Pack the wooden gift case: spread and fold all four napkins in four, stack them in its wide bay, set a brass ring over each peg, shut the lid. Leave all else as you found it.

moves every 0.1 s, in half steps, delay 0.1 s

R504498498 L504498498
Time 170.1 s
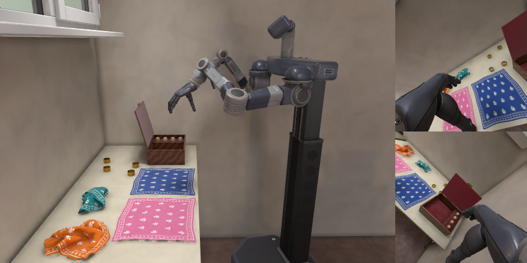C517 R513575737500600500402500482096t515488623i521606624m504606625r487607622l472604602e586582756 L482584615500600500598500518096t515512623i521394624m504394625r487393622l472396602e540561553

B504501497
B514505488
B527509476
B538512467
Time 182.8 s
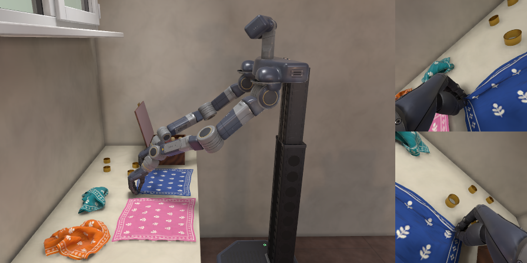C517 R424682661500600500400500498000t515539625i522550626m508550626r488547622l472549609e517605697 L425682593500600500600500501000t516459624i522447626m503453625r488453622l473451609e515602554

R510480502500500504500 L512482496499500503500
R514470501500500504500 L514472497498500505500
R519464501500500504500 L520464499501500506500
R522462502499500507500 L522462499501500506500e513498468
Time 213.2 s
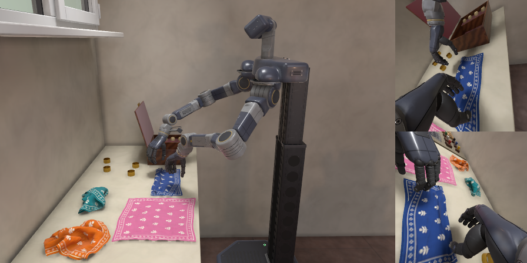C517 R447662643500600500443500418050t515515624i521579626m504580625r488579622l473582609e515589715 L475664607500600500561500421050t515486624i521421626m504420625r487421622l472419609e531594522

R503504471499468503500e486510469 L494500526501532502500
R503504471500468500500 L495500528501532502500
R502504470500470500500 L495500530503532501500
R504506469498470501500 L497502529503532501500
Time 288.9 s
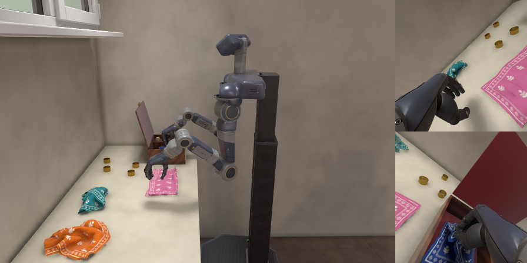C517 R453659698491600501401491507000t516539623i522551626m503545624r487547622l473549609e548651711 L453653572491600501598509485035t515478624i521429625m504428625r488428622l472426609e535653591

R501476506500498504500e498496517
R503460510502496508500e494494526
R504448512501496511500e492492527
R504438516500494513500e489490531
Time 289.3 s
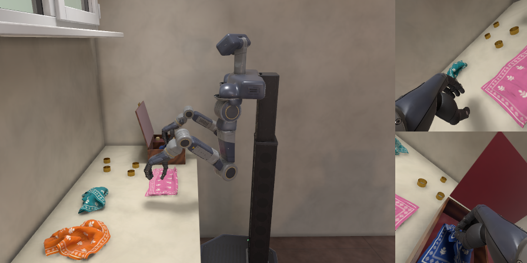C517 R453653700487599501401487505000t516539623i522551626m503545624r487547622l473549609e547650716 L453653572491600501598509485035t515478624i521429625m504428625r488428622l472426609e535653591

R504430516500492516500e488486536
R505426513500492516500
R504424512500492516500
R503424510500490518500
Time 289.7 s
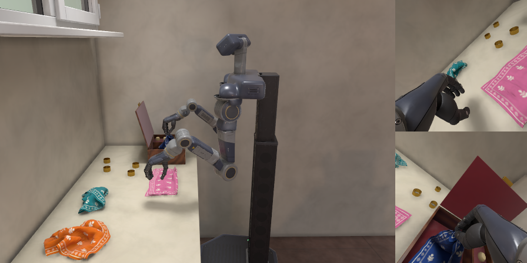C517 R453635703474597500403474499000t516539623i522551626m503545624r487547622l473549609e544647724 L453653572491600501598509485035t515478624i521429625m504428625r488428622l472426609e535653591

R502424508500488521500
R501424506498488522500
R499426507498488522500
R498426505498488522500m502491495e488474541
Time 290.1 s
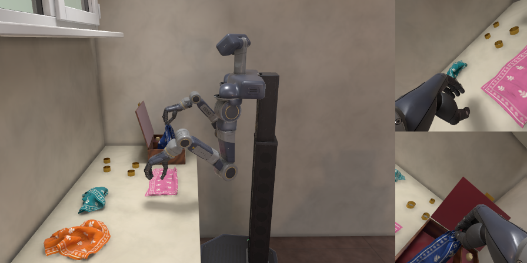C517 R453621705461592497408461491000t516539623i522551626m503545624r487547622l473549609e541643731 L453653572491600501598509485035t515478624i521429625m504428625r488428622l472426609e535653591

R497426506497488520500
R496426505497488520500
R495426503497486520500
R496426502495486521500
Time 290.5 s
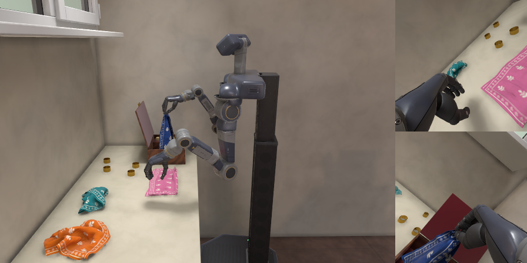C517 R451604706449585491416448484000t517539623i522551626m505546625r487547622l473549609e537637740 L453653572491600501598509485035t515478624i521429625m504428625r488428622l472426609e535653591

R496426500494488519500
R496426497496488518500
R495424496496488518500
R495426491495486516500e477464528
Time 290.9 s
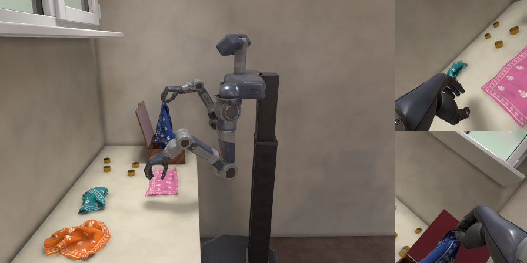C517 R449588705439577482426436478000t517539623i522551626m505546625r487547622l473549609e532630746 L453653572491600501598509485035t515478624i521429625m504428625r488428622l472426609e535653591

R494428489495486516500e477464524
R493428488493488517500t504536480e473468517
R492428486492488515500
R493428483494488514500
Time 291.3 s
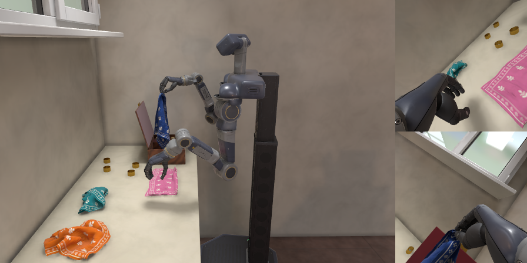C517 R447572703432568473437427475000t517541623i522550625m505546625r487547622l473549609e526622750 L453653572491600501598509485035t515478624i521429625m504428625r488428622l472426609e536653591

R492430481494488514500
R494436480493488513500
R496444484494490510500
R496458488498492508500
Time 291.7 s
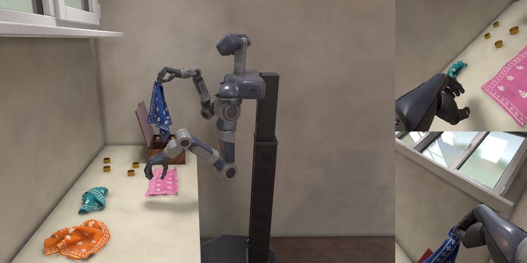C517 R445557699429560463446420473000t517543622i522550626m505546625r487547622l473549609e518615752 L453653572491600501598509485035t515478624i521429625m504428625r488428622l472426609e535653591

R497472490498494505500
R501484493
R503494496499500503500
hold
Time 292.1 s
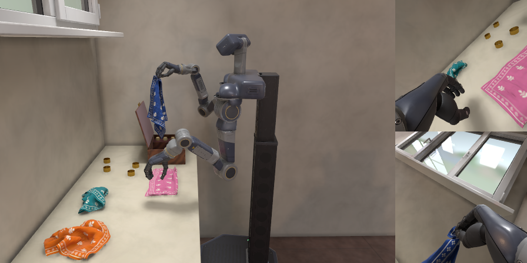C517 R444552697429558460450418472000t517543622i522550626m505546625r487547622l473549609e516613752 L453653572491600501598509485035t515478624i521429625m504428625r488428622l472426609e535653591

hold
hold
hold
hold
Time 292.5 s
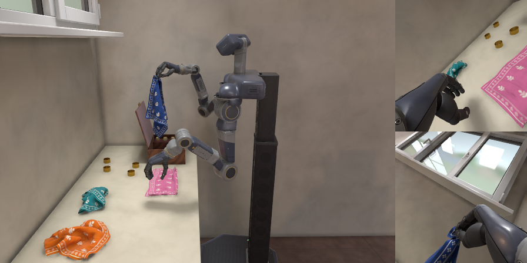C517 R444552697428557460450418472000t517543622i522550626m505546625r487547622l473549609e516613752 L453653572491600501598509485035t515478624i521429625m504428625r488428622l472426609e535653591

hold
hold
hold
hold
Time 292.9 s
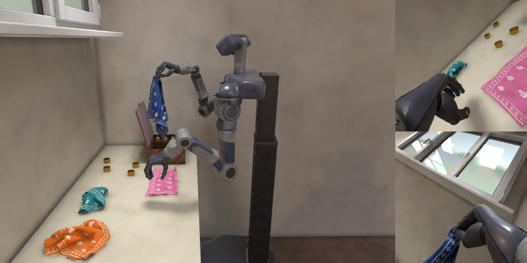C517 R444552697428557460450418472000t517543622i522550626m505546625r487547622l473549609e516613752 L453653572491600501598509485035t515478624i521429625m504428625r488428622l472426609e535653591

hold
hold
hold
hold
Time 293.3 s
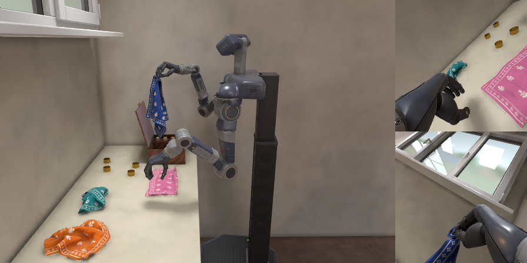C517 R444552697428557460450418472000t517543622i522550626m505546625r487547622l473549609e516613752 L453653572491600501598509485035t515478624i521429625m504428625r488428622l472426609e535653591

hold
hold
hold
hold
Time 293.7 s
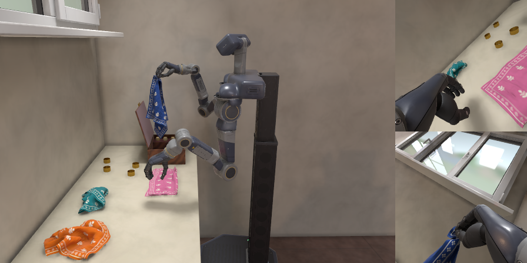C517 R444552697428557460450418472000t517543622i522550626m505546625r487547622l473549609e516613752 L453653572491600501598509485035t515478624i521429625m504428625r488428622l472426609e535653591

hold
hold
hold
hold
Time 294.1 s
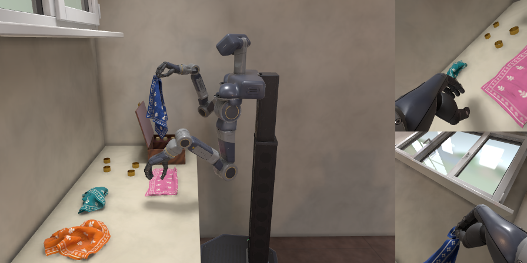C517 R444552697428557460450418472000t517543622i522550626m505546625r487547622l473549609e516613752 L453653572491600501598509485035t515478624i521429625m504428625r488428622l472426609e535653591

hold
hold
hold
hold
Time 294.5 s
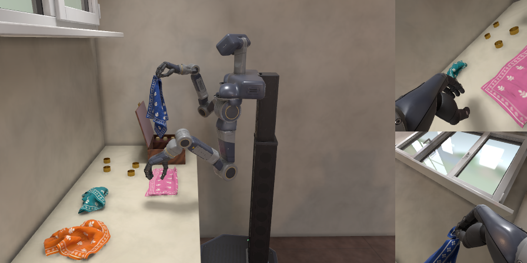C517 R444552697428557460450418472000t517543622i522550626m505546625r487547622l473549609e516613752 L453653572491600501598509485035t515478624i521429625m504428625r488428622l472426609e535653591

hold
hold
hold
hold
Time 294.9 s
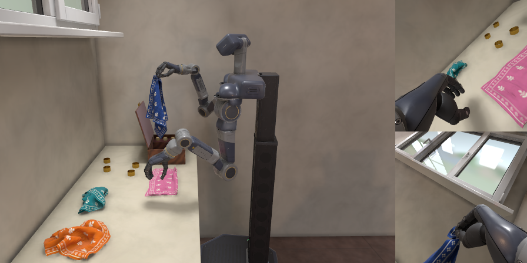C517 R444552697428557460450418472000t517543622i522550626m505546625r487547622l473549609e516613752 L453653572491600501598509485035t515478624i521429625m504428625r488428622l472426609e535653591

hold
hold
hold
hold
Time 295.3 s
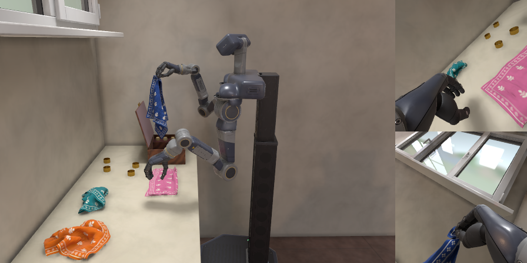C517 R444552697428557460450418472000t517543622i522550626m505546625r487547622l473549609e516613752 L453653572491600501598509485035t515478624i521429625m504428625r488428622l472426609e535653591

hold
hold
hold
hold
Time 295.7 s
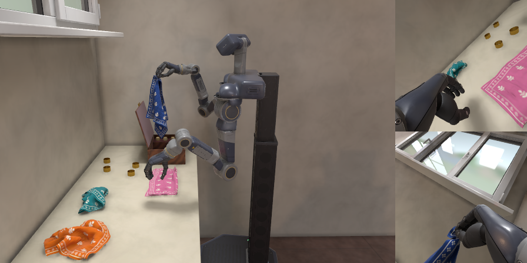C517 R444552697428557460450418472000t517543622i522550626m505546625r487547622l473549609e516613752 L453653572491600501598509485035t515478624i521429625m504428625r488428622l472426609e535653591

hold
hold
hold
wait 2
R502498495500498500500 L497494499503502501500t500508500i500492500m500492500r500492500l500492500
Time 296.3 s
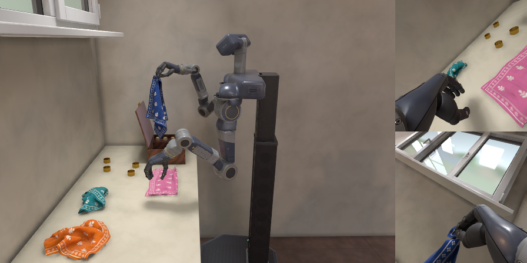C517 R444552697428557460450418472000t517543622i522550626m505546625r487547622l473549609e516613752 L453653572491600501598509485035t515478624i521429625m504428625r488428622l472426609e535653591

R502498487500494500500 L493486499505504502500
R502498478502490499500 L487480500507506501500
R503498471502488499500e491492500 L480474501509508500500m500498500
R503498464500484500500 L476466502512510501500
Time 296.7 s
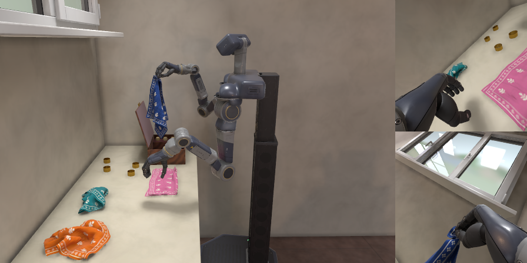C517 R444552694431558457451418469000t517543622i522550626m505546625r487547622l473549609e515612751 L451650573491599505598510481050t515486624i521421625m504421625r488420622l472419610e528653589

R506496460500482500500 L475462504514512501500
R505496459501482497500 L476464506515512499500
R505498459501482497500 L476464506515512499500
R505498459502482499500 L477464508513512500500
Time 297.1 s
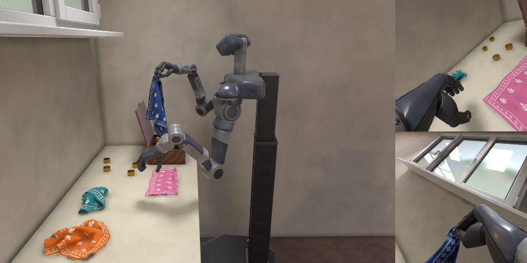C517 R445551685438559448455419462000t517544622i522550626m505547625r487547622l473549609e510611749 L445642574492598516596512474050t515486624i521421625m504421625r488420622l472418610e515650584

R506498460500482500500 L478464510513512500500
R506498460500482500500 L479466511513512500500
R508498460502482499500 L479468511515512499500
R508498460502482499500 L480468513515512499500
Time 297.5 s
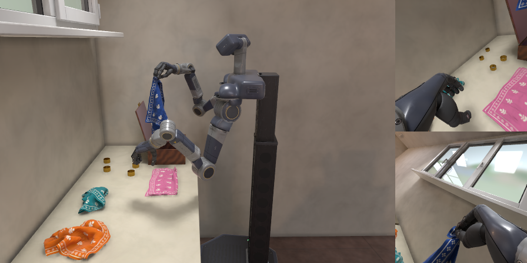C517 R446551676445559441460420456000t517544622i522550626m505547625r487547622l473549609e506610746 L440634577495596527593515467050t515486624i521421625m504421625r488420622l472418610e505646580

R506498460502482499500e481492490 L482468514513512500500
R506498460502482499500e480490488 L484470513513512500500e473482483
R508498460500482500500e480494484 L484472513515512499500e478482476
R510498459500482500500 L485472515514512497500e481484474
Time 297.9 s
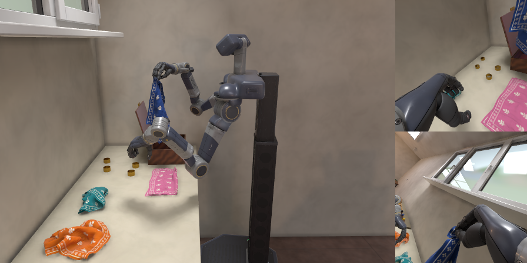C517 R447551667455561435466421450000t517544622i522550626m505547626r487547622l473549609e501608744 L436628581499593538590518460050t515486624i521421625m504421625r488420622l472418610e499642577

R508500460502482499500 L484472517514512497500e482484475
R508500460502482499500 L485472519514510497500e485484476
R511500460502482499500 L486474521514510497500e485484476
R512500459502482499500 L487474523514512497500e486484478
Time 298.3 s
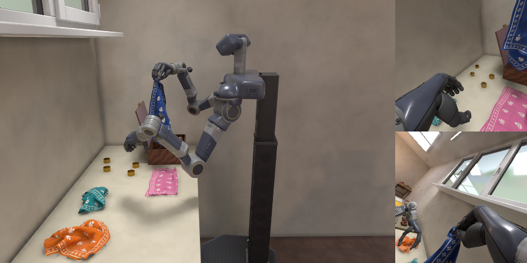C517 R449551658464562430472421445000t517544622i522550626m505547626r487547622l473549609e496606740 L432622585505588547587520454050t515486624i521421625m504421625r488420622l472418610e495639571

R511498460502482499500 L488474524514512497500e487484480
R511498460502482499500 L488476524512512498500e487484480
R512500459500482500500 L489478526514512497500e488484482
R512500459500482500500 L490478528514512497500e489484483
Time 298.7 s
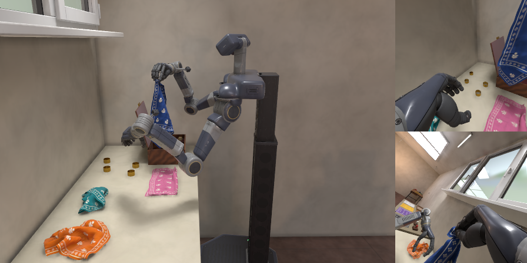C517 R451551649475563427480422440000t517544622i522550626m504547626r487547622l473549609e492605734 L429617590512583555582523448050t515486624i521421625m504421625r488420622l472418610e493635567

R513500461502482499500m501488493 L490478528513510495500e487484484
R512500464503484501500 L494480526512510496500e486486491
R511500469503486501500 L494482523510510497500
R510500476500490500500 L497488520508508498500
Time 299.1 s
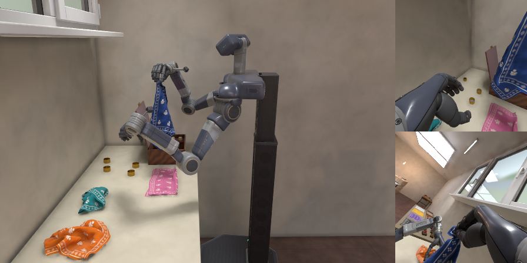C517 R454552640484564425487423437000t516544622i522550626m503547626r487547622l473549609e488603729 L427612596519577561579525443050t515486624i521421625m504421625r488420622l472418610e490632565

R508500485500494500500 L499492514506504499500
hold
R504498500500498500500 L504496503
L503498501500500500500
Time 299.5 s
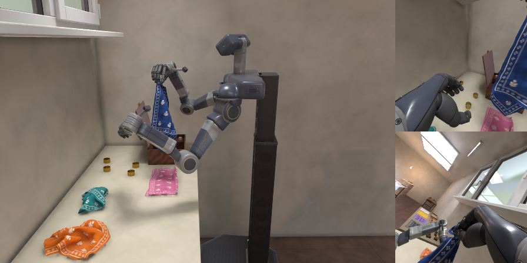C517 R455552637488564424490423436000t516544622i522550626m503547626r487547622l473549609e487603728 L426611599522574563577526442050t515486624i521421625m504421625r488420622l472418610e489632565

hold
hold
hold
hold
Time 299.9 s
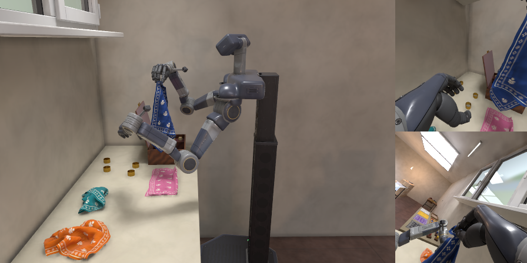C517 R455552637488564424490423436000t516544622i522550626m503547626r487547622l473549609e487603728 L426611599522574563577526442050t515486624i521421625m504421625r488420622l472418610e489632565

L504498503
L505498502
hold
R504500503 L503498501
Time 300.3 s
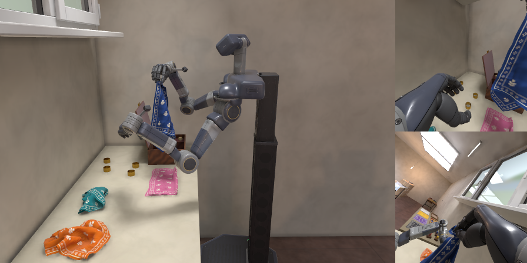C517 R455552637488564424490423436000t516544622i522550626m503547626r487547622l473549609e487603728 L427611599522574563577526442050t515486624i521421625m504421625r488420622l472418610e489632565

hold
hold
hold
hold
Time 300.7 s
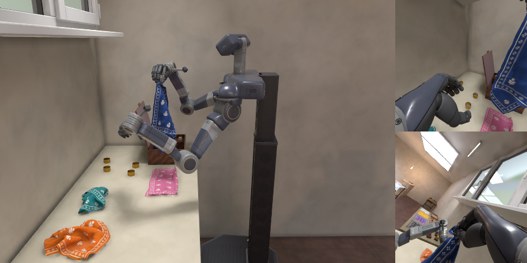C517 R455552638488564424490423436000t516544622i522550626m503547626r487547622l473549609e487603728 L426611599522574563577526442050t515486624i521421625m504421625r488420622l472418610e489632565

hold
hold
hold
hold
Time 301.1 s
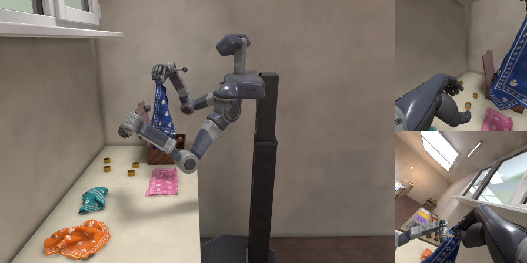C517 R455552638488564424490423436000t516544622i522550626m503547626r487547622l473549609e487603728 L426611599522574563577526442050t515486624i521421625m504421625r488420622l472418610e489632565

hold
hold
hold
hold
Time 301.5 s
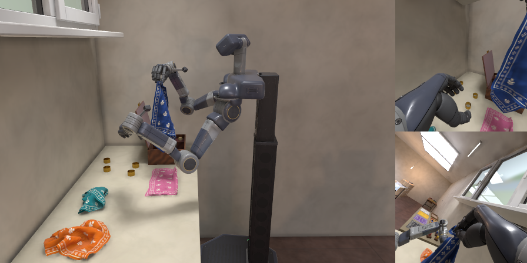C517 R455552638488564424490423436000t516544622i522550626m503547626r487547622l473549609e487603728 L426611599522574563577526442050t515486624i521421625m504421625r488420622l472418610e489632565

hold
hold
hold
hold
